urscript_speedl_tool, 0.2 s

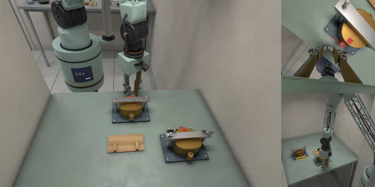R -8 599 624, 0 100 0, -78 0 -63, 42. Base. Camera 625, 4 69 72, 100 -6 0

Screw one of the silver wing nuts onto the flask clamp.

speedl(in_tool([0.000, 0.000, -0.109, -0.01, -0.03, -0.02]), a=5)
rq_move(212)
set_base([0.000, 0.000, 0.00])
